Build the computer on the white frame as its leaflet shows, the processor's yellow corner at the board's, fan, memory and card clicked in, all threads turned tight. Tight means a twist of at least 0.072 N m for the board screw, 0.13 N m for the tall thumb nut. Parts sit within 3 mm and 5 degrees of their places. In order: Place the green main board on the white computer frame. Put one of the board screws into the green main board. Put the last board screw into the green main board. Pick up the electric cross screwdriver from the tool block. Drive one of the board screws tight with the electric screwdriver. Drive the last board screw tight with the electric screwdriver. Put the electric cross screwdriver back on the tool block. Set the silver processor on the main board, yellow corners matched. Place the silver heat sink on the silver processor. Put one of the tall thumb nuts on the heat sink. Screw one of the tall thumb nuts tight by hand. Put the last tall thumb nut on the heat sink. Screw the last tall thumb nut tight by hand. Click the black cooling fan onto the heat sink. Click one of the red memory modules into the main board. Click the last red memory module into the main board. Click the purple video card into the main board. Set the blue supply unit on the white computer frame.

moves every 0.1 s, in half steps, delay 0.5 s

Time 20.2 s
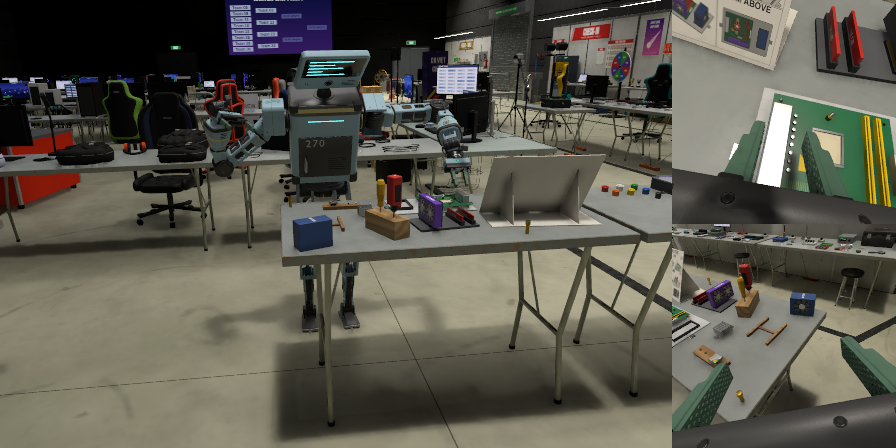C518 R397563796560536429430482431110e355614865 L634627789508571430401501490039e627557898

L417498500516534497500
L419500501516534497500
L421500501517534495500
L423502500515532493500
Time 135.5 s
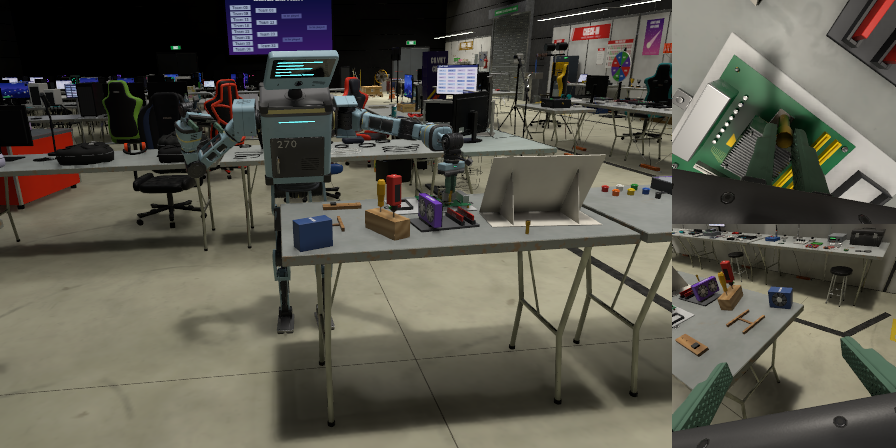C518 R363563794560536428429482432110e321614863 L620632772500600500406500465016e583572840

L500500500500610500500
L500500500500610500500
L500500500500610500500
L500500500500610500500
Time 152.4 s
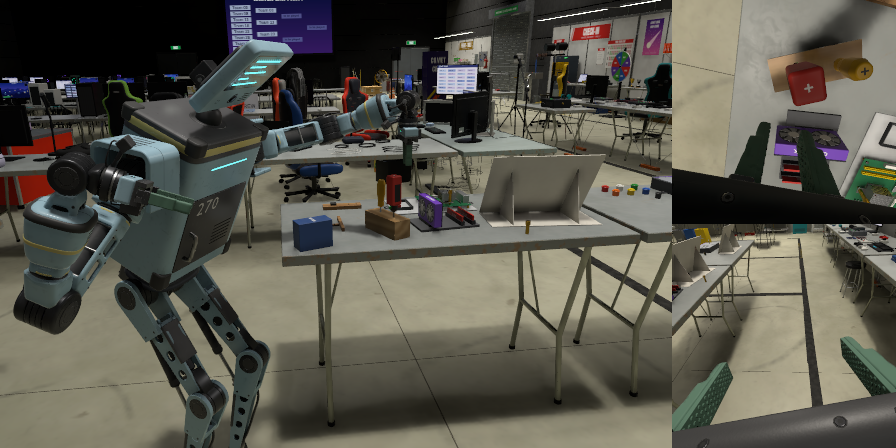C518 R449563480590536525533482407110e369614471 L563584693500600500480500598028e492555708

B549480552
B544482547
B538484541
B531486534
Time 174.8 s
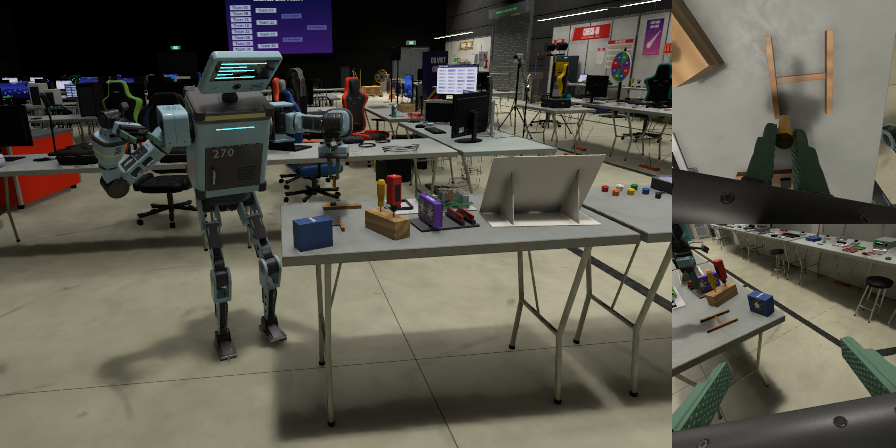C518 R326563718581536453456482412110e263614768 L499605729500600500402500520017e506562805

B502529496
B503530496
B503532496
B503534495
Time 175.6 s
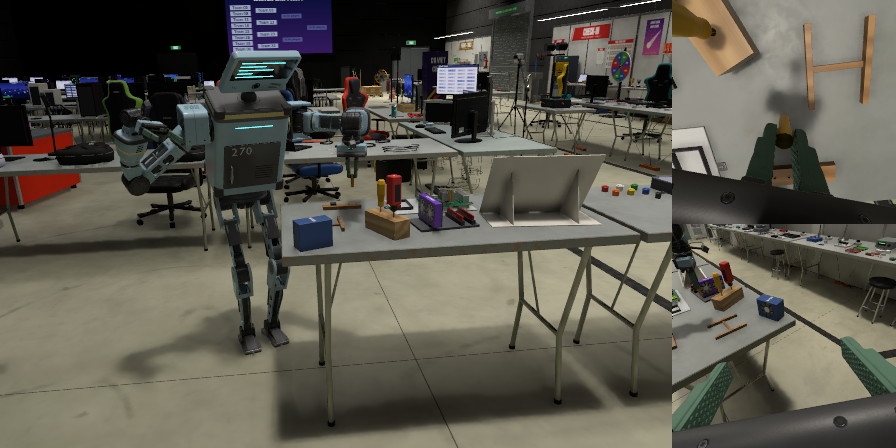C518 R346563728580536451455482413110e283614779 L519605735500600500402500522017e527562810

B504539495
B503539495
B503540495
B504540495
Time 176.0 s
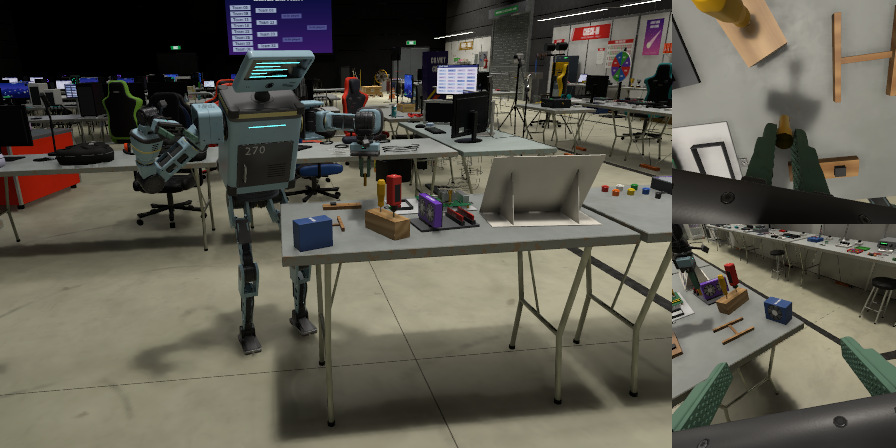C518 R357563734579536450453482413110e297614787 L531605738500600500403500523017e541562814

B504539495
B503538495
B503538495
B504538495
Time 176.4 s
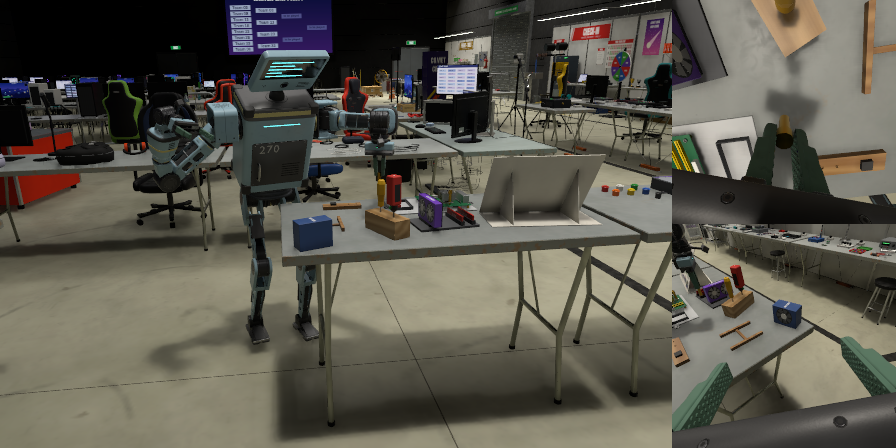C518 R372563740578536449452482414110e312614794 L546605742500600500403500525017e557562818

B504537495
B503535495
B503534495
B503533495
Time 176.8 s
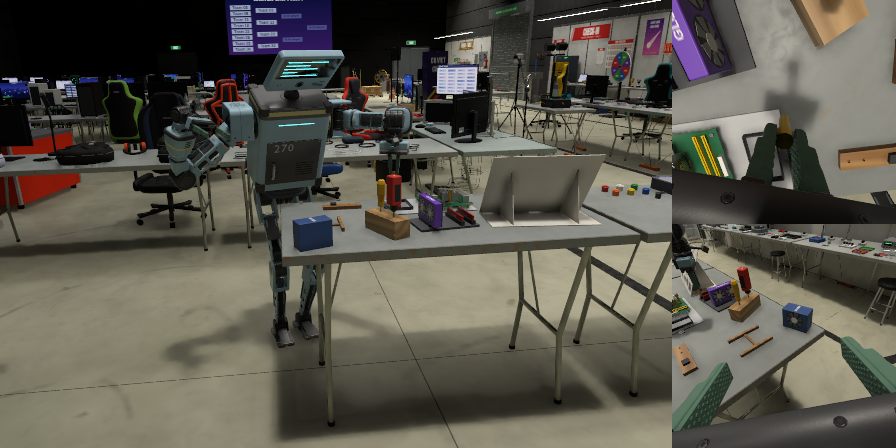C518 R388563747577536448451482415110e328614801 L562605746500600500403500526017e573562821

B503532496
B502530496
B502527497
B502525497
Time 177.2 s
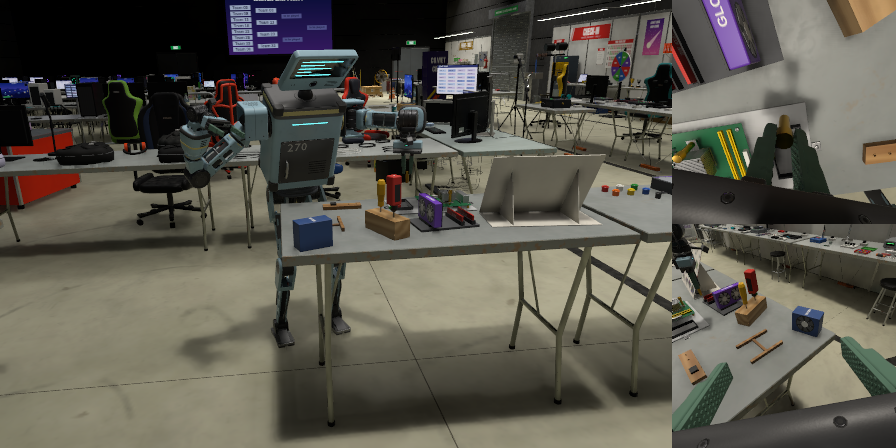C518 R400563752577536447449482416110e342614808 L573605749500600500404500527017e587562824

B502523497
B502521497
B502518497
B502516498
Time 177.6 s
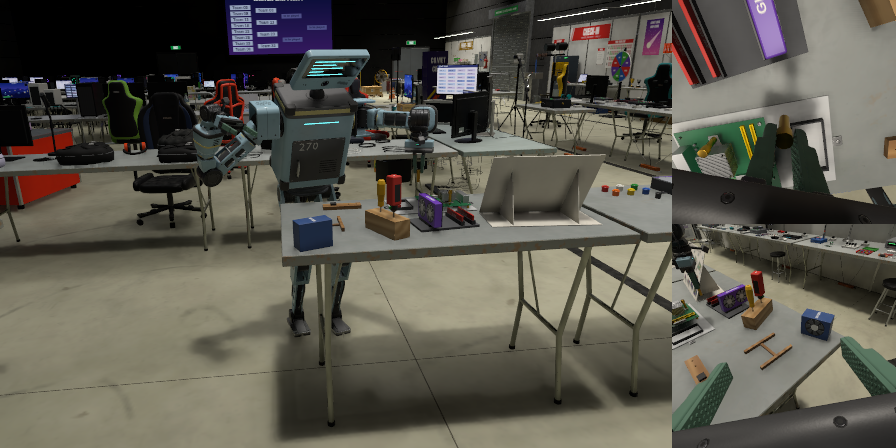C518 R413563757576536446448482416110e354614813 L586605752500600500404500529017e599562826

B501514498
B501511499
B500508499
B500505499
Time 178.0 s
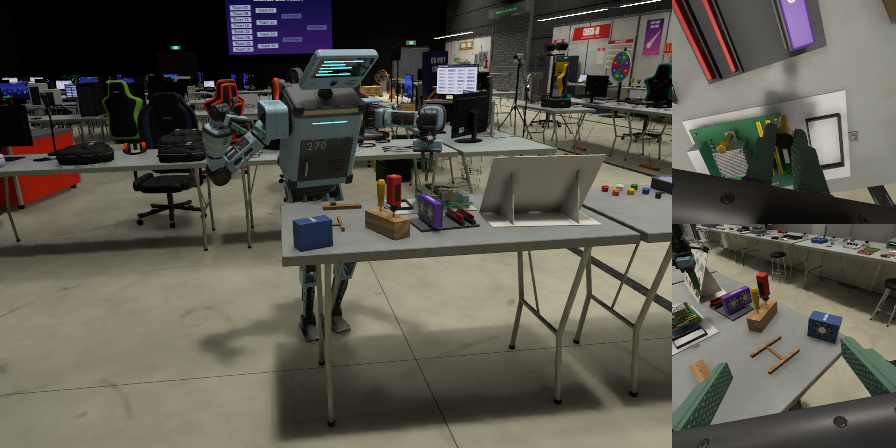C518 R420563760575536445448482417110e362614817 L594605753500600500404500530017e608562828

hold
hold
L497480505500490500500
L495464511500478500500
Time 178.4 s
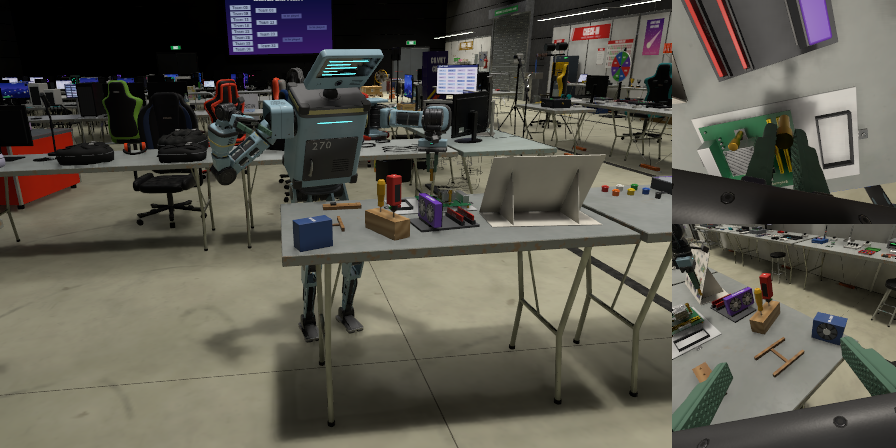C518 R424563762575536445447482417110e367614819 L597605754500600500405500530017e613562829

L497468515500470500500
L499482521500466500500
L500490522500464500500
L500496522500464500500
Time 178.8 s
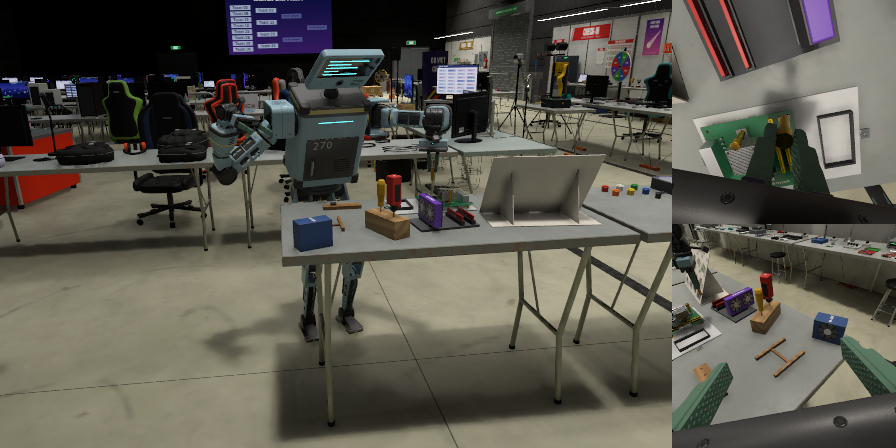C518 R424563762575536445447482417110e367614819 L597602755500600500403500525017e613561829

L500498522502464501500
L502500523502462501500
L502502523500464500500
L504502524500464500500
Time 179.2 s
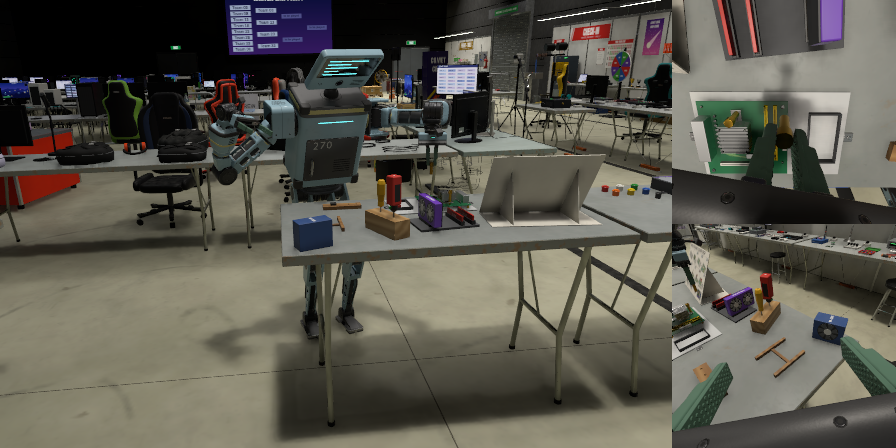C518 R424563762575536445447482417110e367614819 L597598759500600500400500499017e615559832

L505502522500464500500
L506504523500464500500
L506506523500464500500
L508506524502464501500
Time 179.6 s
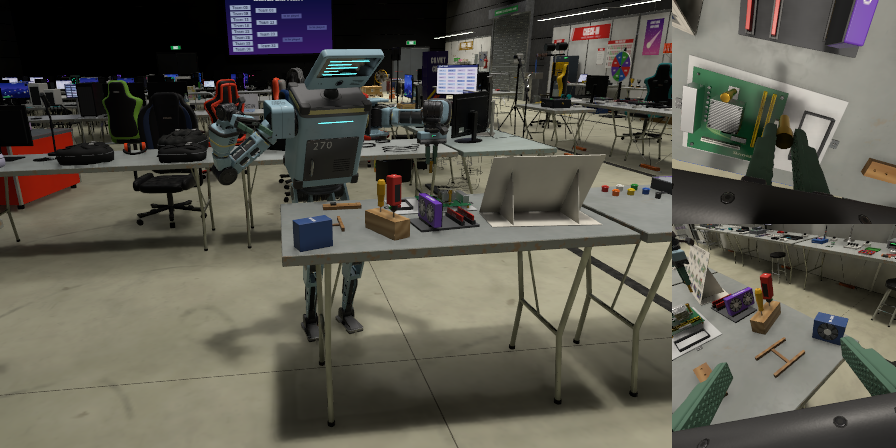C518 R424563762575536445447482417110e367614819 L597599764500600500404500471017e618560836

L508506524502464501500
L508506524500464500500
L507506522500464500500
L509508523500464500500
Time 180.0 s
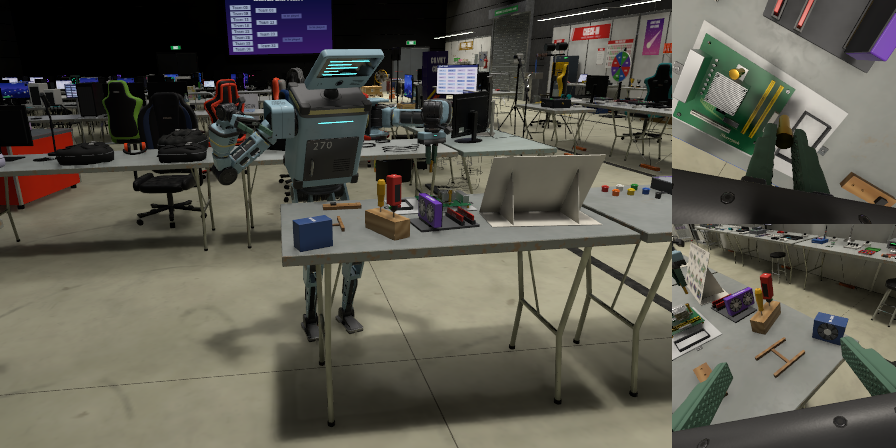C518 R424563762575536445447482417110e367614819 L598600769500600500416500446017e621561841

L509508523500464500500
L511508524500464500500
L512510522500464500500
L512510522500464500500e510498525
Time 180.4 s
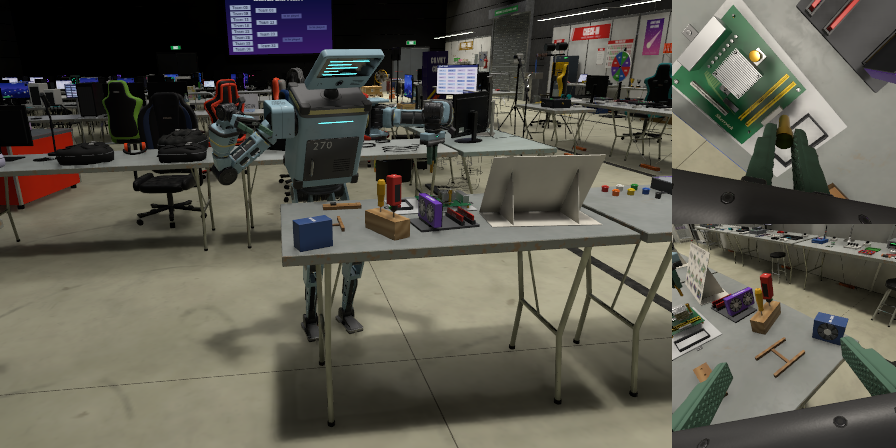C518 R424563762575536445447482417110e367614819 L600601774500600500434500425017e623562845

L512510522500462500500e510496525
L512510522500464500500
L513512520502464501500
L513512520500464500500
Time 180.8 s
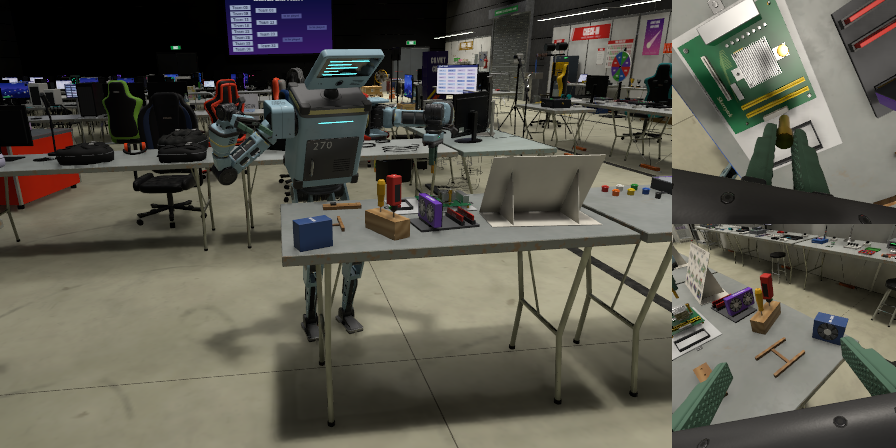C518 R424563762575536445447482417110e367614819 L602603779500600500454500411017e626563851

L513514520500464500500
L514516519500464500500
L514516519500464500500
L514516519500464500500
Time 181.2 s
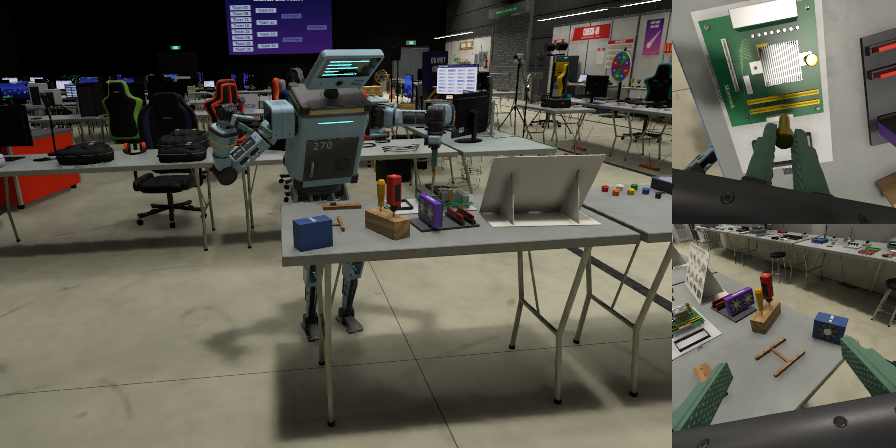C518 R424563762575536445447482417110e367614819 L605605784500600500484500401017e628563856

L517518518500464500500
L515522517500464500500
L516522515500464500500
L516524515500464500500
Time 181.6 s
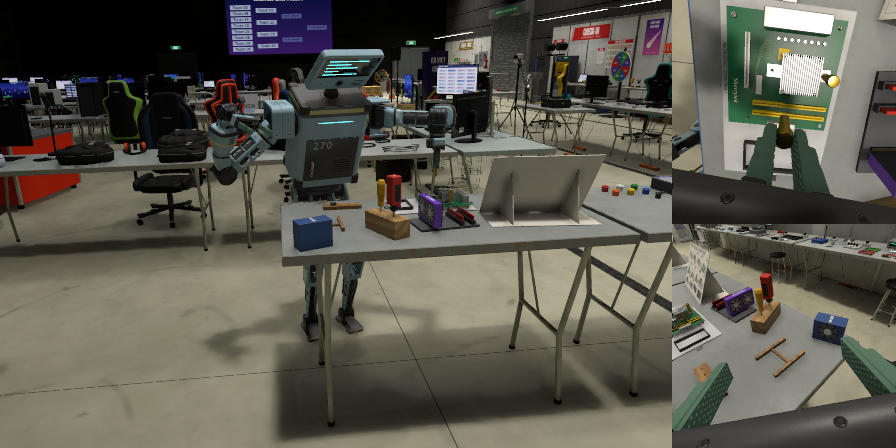C518 R424563762575536445447482417110e367614819 L608609788500600500512500401017e629565861

L517528514500464500500
L517532511500464500500
L517540511499464502500
L516546508499466502500
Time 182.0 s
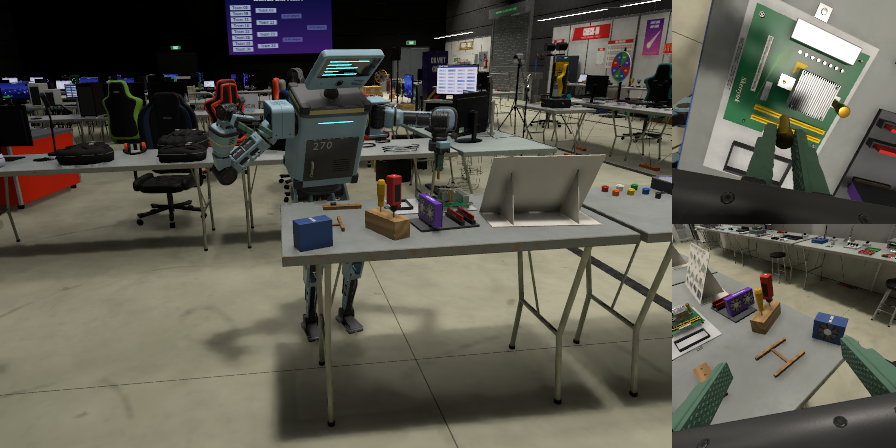C518 R424563762575536445447482417110e367614819 L611613791500600500535500406017e630566866

L511544505500476500500
L506538502500488500500e499506502
L502522501500496500500e500498500
hold
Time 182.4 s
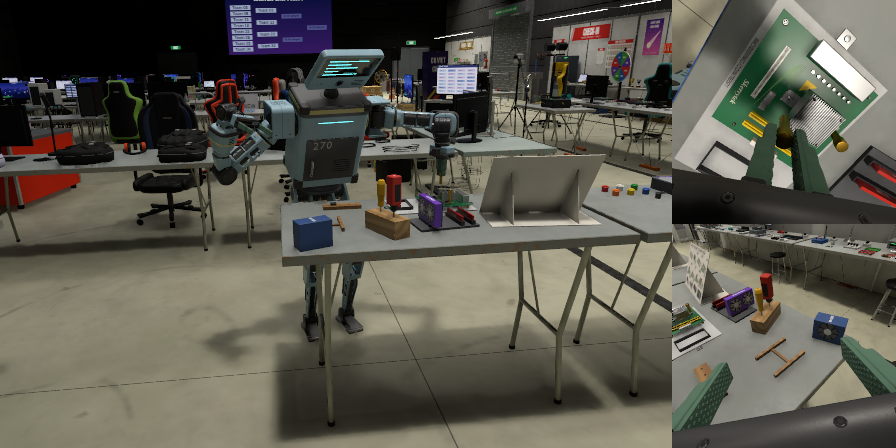C518 R424563762575536445447482417110e367614819 L615620794500600500560500420017e630568870

hold
hold
L502502497
L506506494
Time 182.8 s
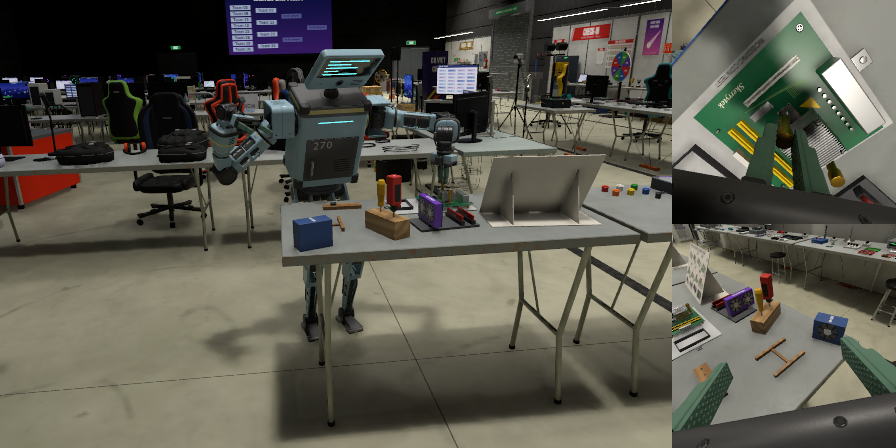C518 R424563762575536445447482417110e367614819 L617628795500600500569500428017e630570871

L503506495
L501506498
L500504500
L500504500
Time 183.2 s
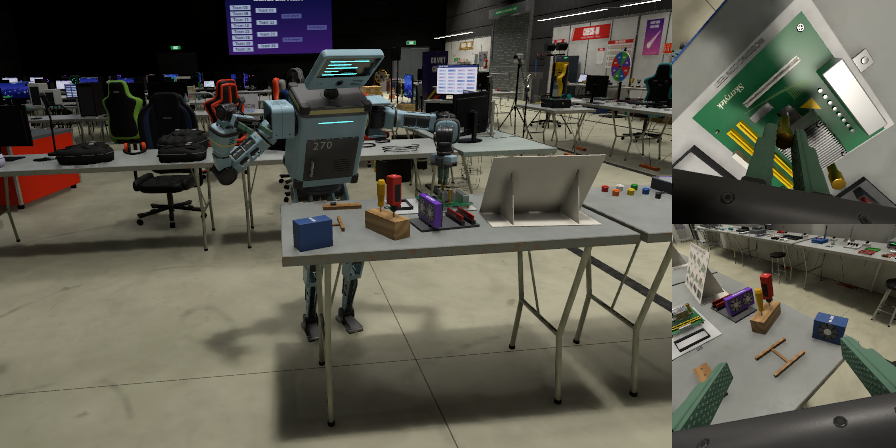C518 R424563762575536444447482417110e367614819 L617628795500600500569500427017e630570871

L500504500
hold
L500502500
L500504500
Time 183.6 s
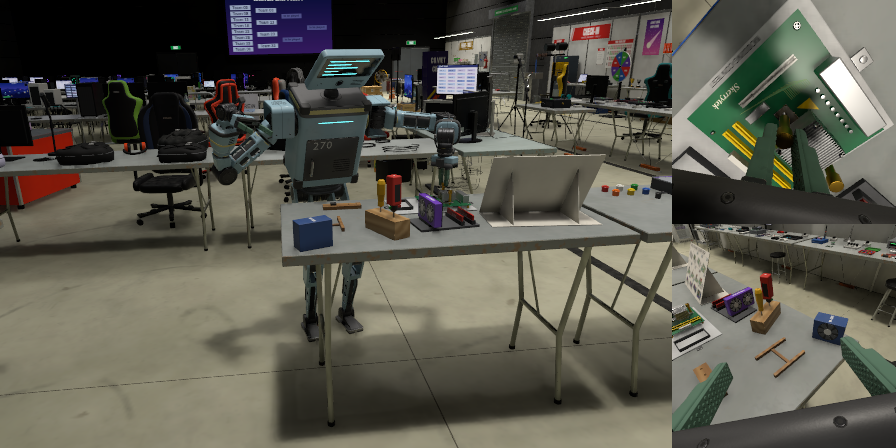C518 R424563762575536445447482417110e367614819 L618630794500600500569500427017e630570871

L500506500
L500508500
L500510500
L500508500
hold
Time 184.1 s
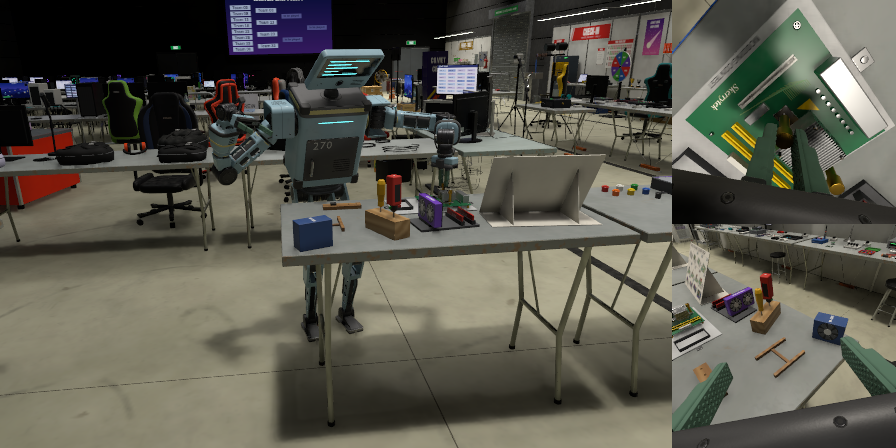C518 R424563762575536445447482417110e367614819 L618630794500600500569500427017e630570870

hold
hold
hold
hold
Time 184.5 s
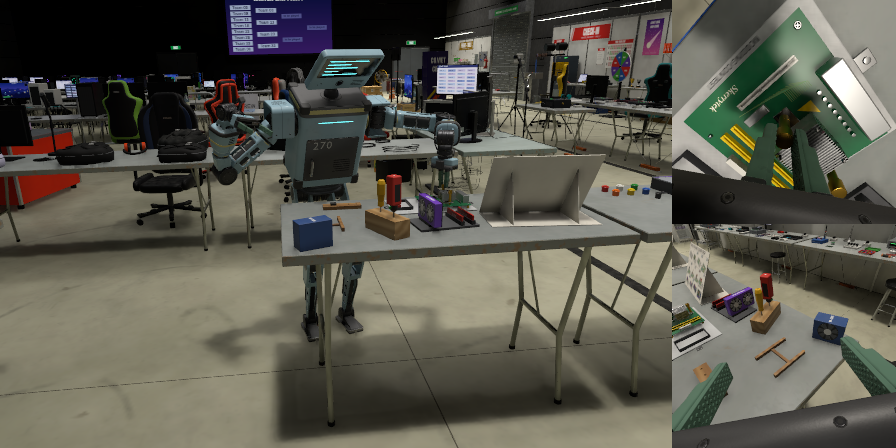C518 R424563762575536445447482417110e367614819 L618632794500600500569500427017e630571870

hold
L498502499500542500500
L498502499498586499500
L500504500498604499500
L500504500498604499500
L499504497500604500500
L499502497500604500500e501492498
L499504497498604499500
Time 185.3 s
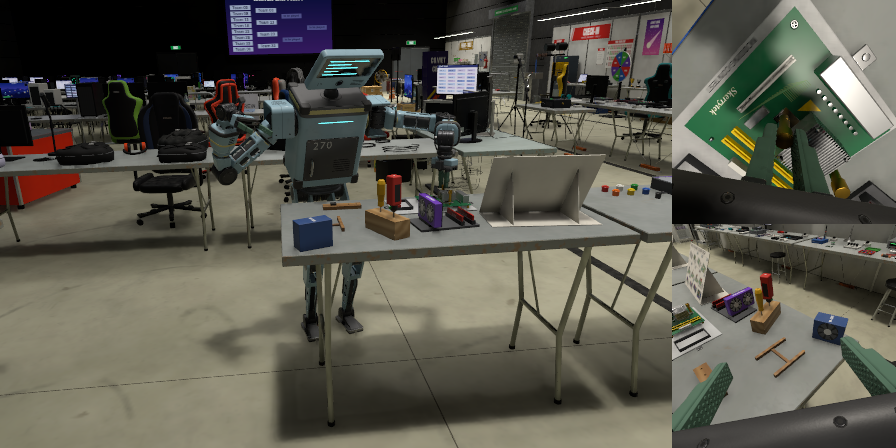C518 R424563762575536445447482417110e367614819 L618632794500600500543500410017e630571870

L499504497498606499500
L499504497498606499500
L499504497497604501500
L499504497497604501500
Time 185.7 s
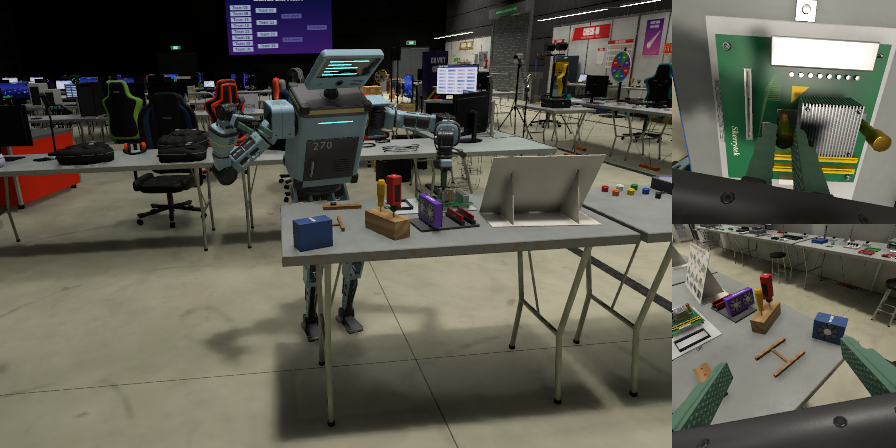C518 R424563762575536445447482417110e367614819 L618632794500600500467500405016e630571870

L499504497498604499500e500494500
L499504497498604499500
L499504497500604500500
L499502497500604500500
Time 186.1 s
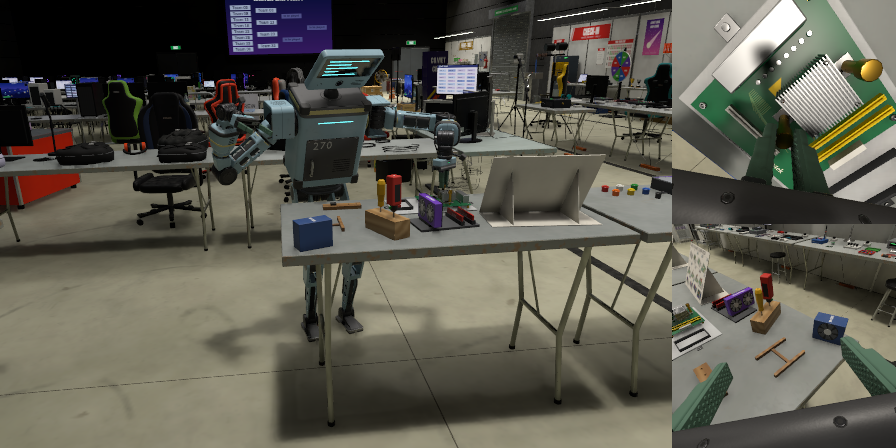C518 R424563762575536444447482417110e367614819 L618632794500600500414500448016e630571870

L499502497498604499500
L498504499498604499500
L498504499500606500500e501494498
L498502499500604500500
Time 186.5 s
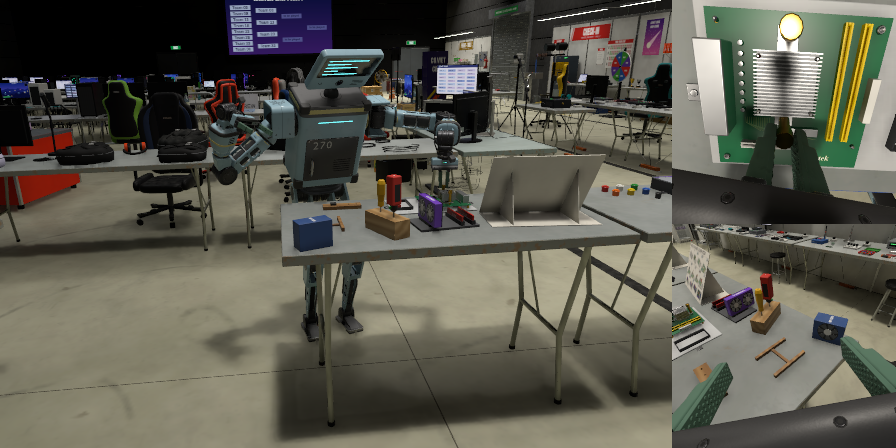C518 R424563762575536444447482417110e368614819 L618632794500600500405500533016e630570870

L498502499500604500500
L498504499500606500500
L498504499500606500500
L498504499500604500500
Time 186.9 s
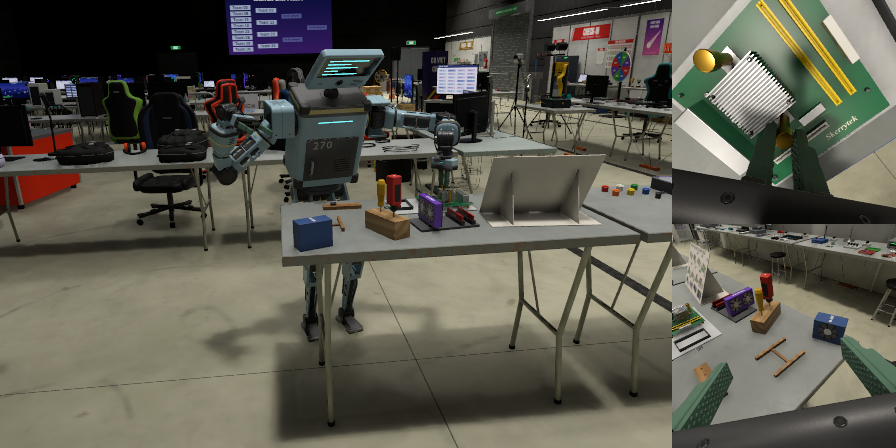C518 R424563762575536444447482417110e367614819 L618632794500600500447500585017e630569870

L498504499500604500500e500494500
L498504499498604499500
L498504499498604499500
L498504499500604500500
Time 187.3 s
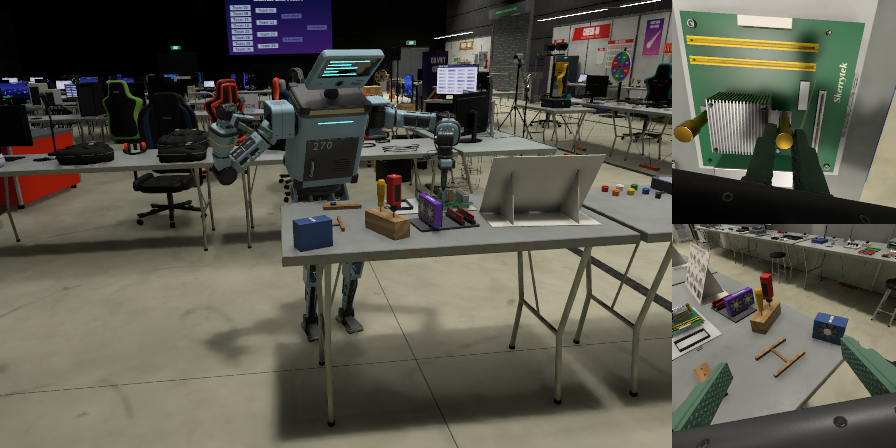C518 R424563762575536444447482417110e367614819 L618632794500600500533500594016e630569870

L498504499500598500500
L498504499500560500500
L498504499500520500500
hold
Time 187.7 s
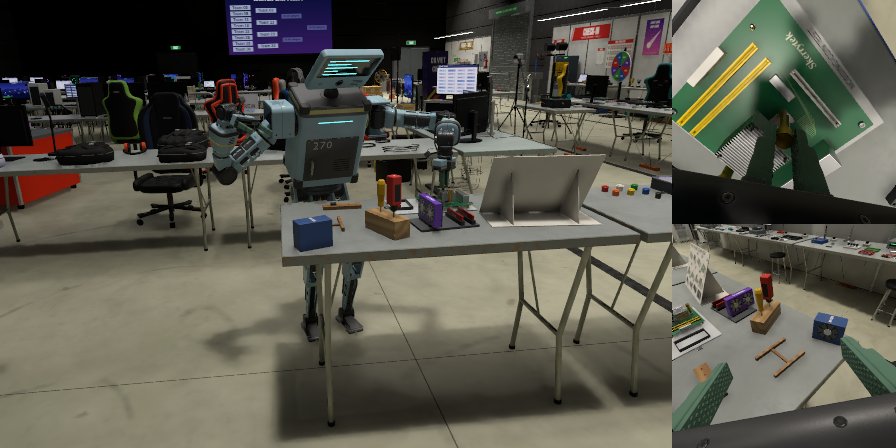C518 R424563762575536444447482417110e368614819 L618632794500600500590500544017e630569870

hold
hold
hold
hold
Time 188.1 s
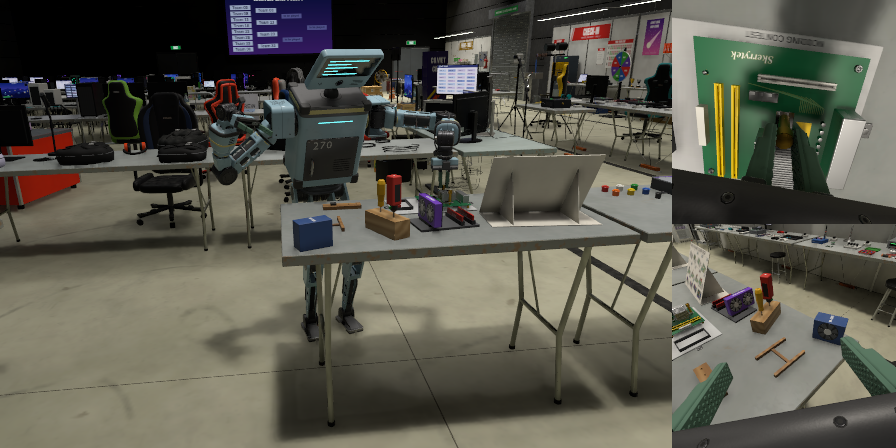C518 R424563762575536445447482417110e367614819 L618632794500600500600500499016e630569870

hold
hold
L498504499500500500510
L498504499500500500508
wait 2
L500498500500486500500
L500498500500444500500
L500500500500406500500e500498500
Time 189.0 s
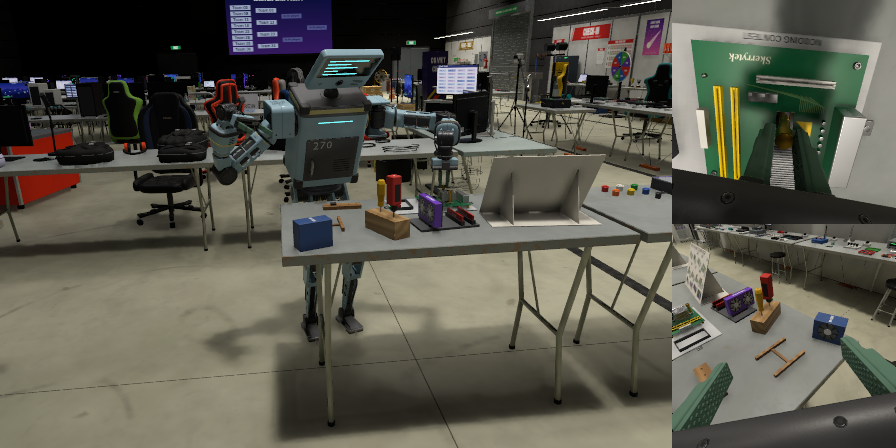C518 R424563762575536444447482417110e367614819 L617633794500600500600500498026e630569870

L502500501500392500500
L500498500499392502500
L500500500501392503500
L500500500502390501500e501496498
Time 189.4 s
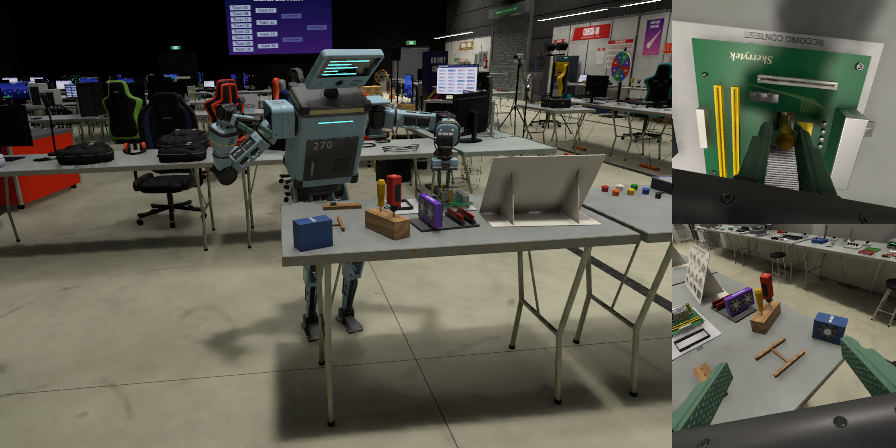C518 R424563762575536444447482417110e367614819 L617632794500600500599500517024e630569870

L500502500500390500500
L500498500500390500500
L500498500500390500500
L500500500500390500500
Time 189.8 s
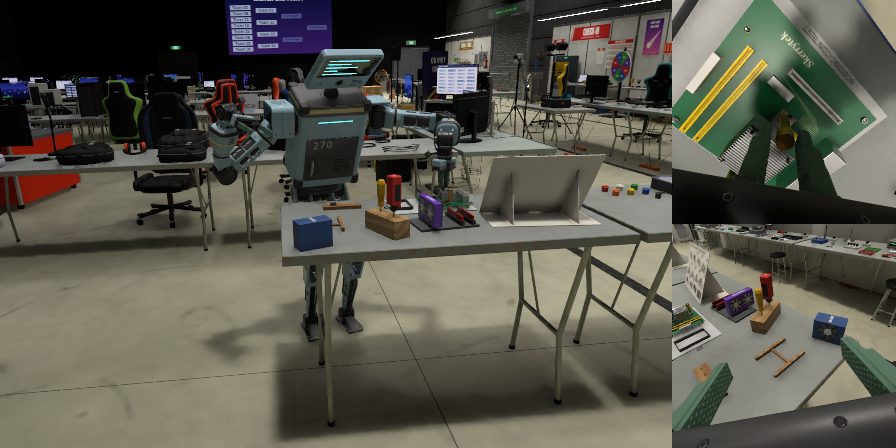C518 R424563762575536445447482417110e368614819 L617632794500600500555501583024e630570870

L500500500500390500500
L500500500501390503500e500496500
L500500500499392502500
L502500501500390500500
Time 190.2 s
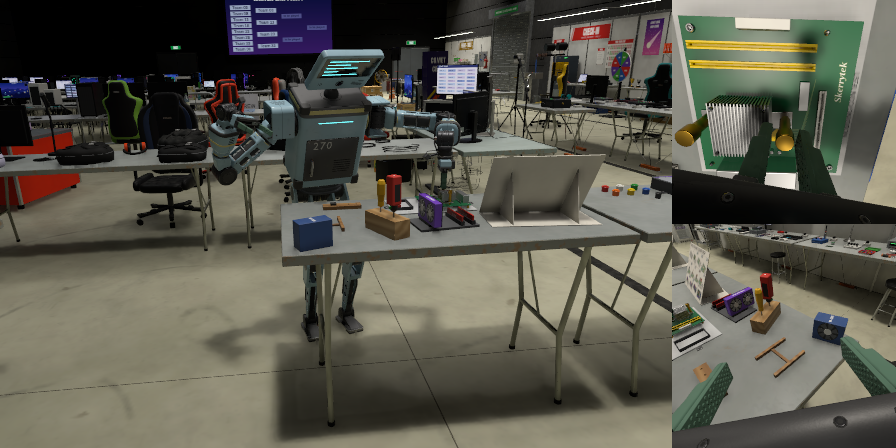C518 R424563762575536444447482417110e367614819 L618632794500600500476500597024e630570870

L500502500502390501500
L500500500502390501500
L500498500500390500500
L500498500500392500500e500496500
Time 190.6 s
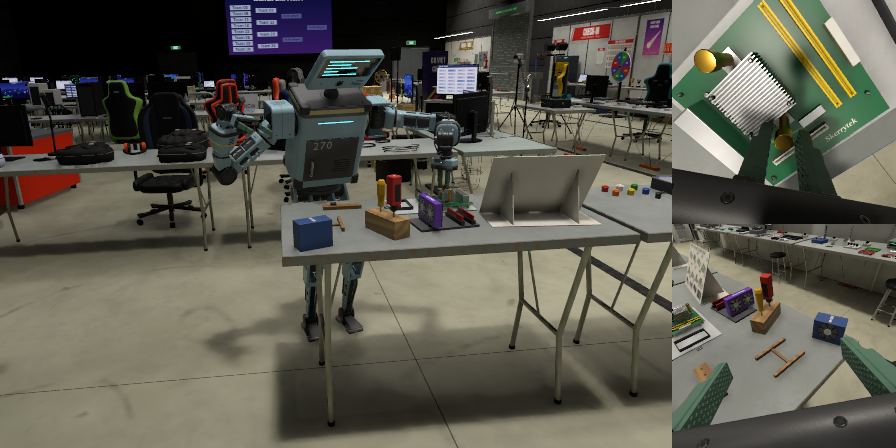C518 R424563762575536444447482417110e367614819 L618632794500600499412500548024e630569870

L500500500500390500500
L500500500500390500500
L500502500502390501500
L500500500500390500500
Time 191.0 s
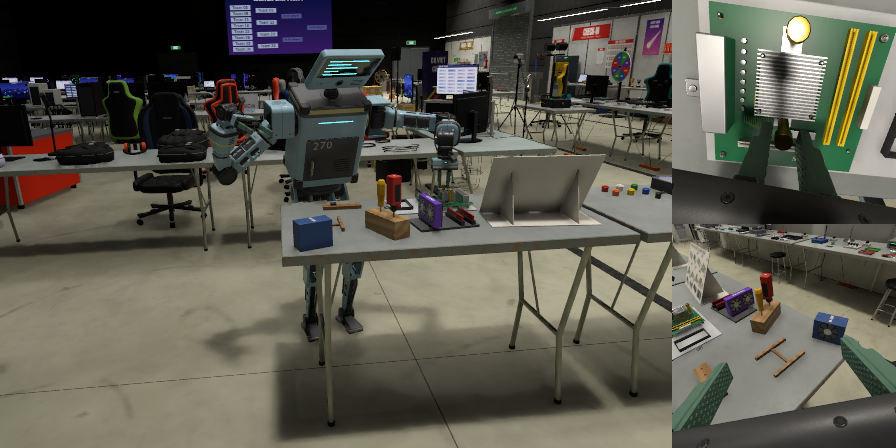C518 R424563762575536445447482417110e367614819 L618632794500600500405500467024e630571870

L500500500500390500500e500500500
L500498500500392500500
L500498500499392502500
L500500500501390503500e501496498
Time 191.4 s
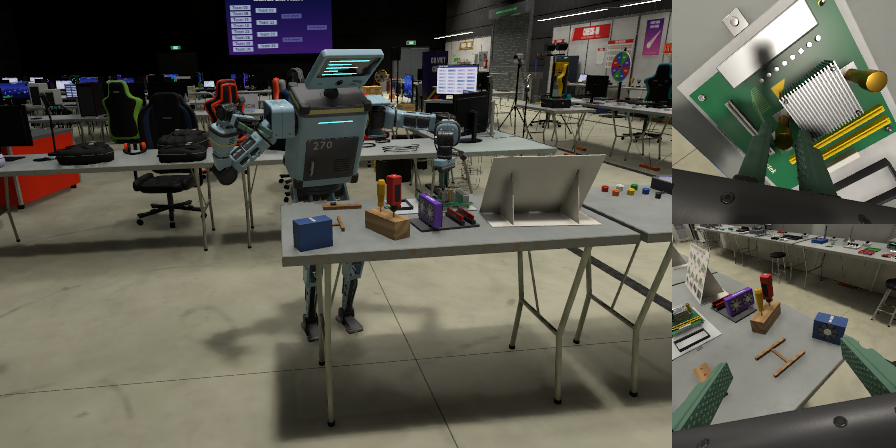C518 R424563762575536445447482417110e368614819 L618632794500600500451500413024e630571870

L502500501502390501500
L500500500500404500500
L500500500500446500500
L500500500500484500500
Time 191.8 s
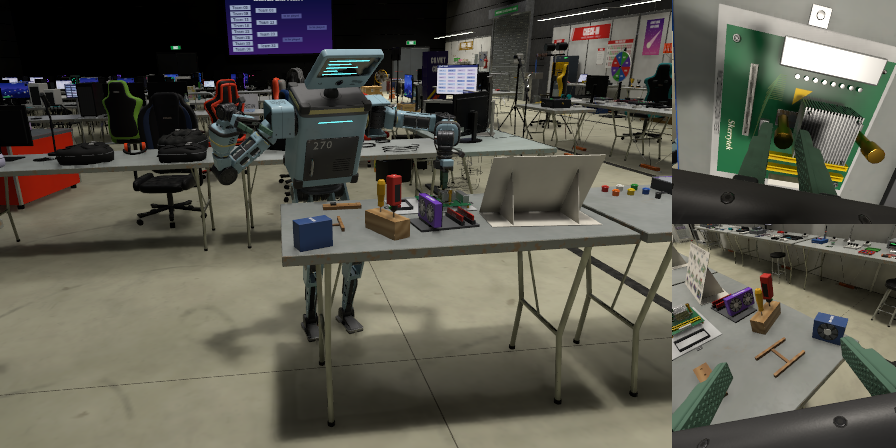C518 R424563762575536445447482417110e368614819 L618632794500600499540499408024e630571871

L498500499500498500500
hold
hold
L502500501500500500475
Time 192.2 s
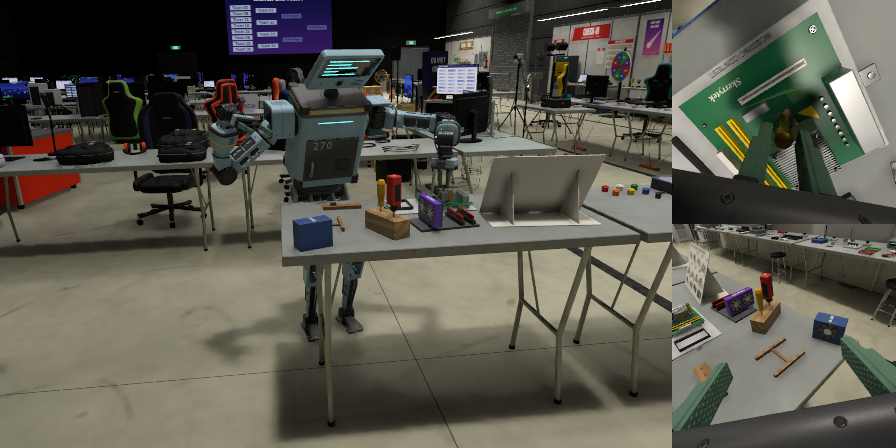C518 R424563762575536445447482417110e367614819 L618632794500600499587500450024e630571871

hold
L500500500
hold
L500500500500514500500
